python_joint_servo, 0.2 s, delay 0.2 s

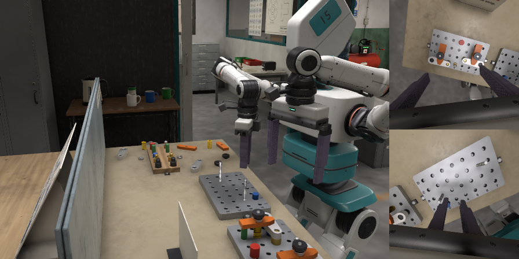R joints 117 8 -101 90 -63 83 -54, 408 24 997, 0 0 -100, -75 -66 0, 30. L joints 134 44 -118 69 -63 105 -150, 499 361 1126, 0 0 -100, 17 -99 0, 128. Torso joints 316. Base. Camera 1066 963 1476, -42 -86 -30, -90 44 0
right.servo_j([2.049, 0.142, -1.768, 1.574, -1.097, 1.457, -0.938])
right.gripper.move(0.030)
left.servo_j([2.340, 0.773, -2.057, 1.205, -1.107, 1.840, -2.611])
left.gripper.move(0.128)
torso.move(0.316)
base.move(0.000, 0.000, 0.000)

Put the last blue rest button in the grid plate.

right.servo_j([2.035, 0.456, -1.831, 1.689, -1.166, 1.483, -1.136])
right.gripper.move(0.040)
left.servo_j([2.340, 0.775, -2.058, 1.209, -1.108, 1.838, -2.609])
torso.move(0.317)
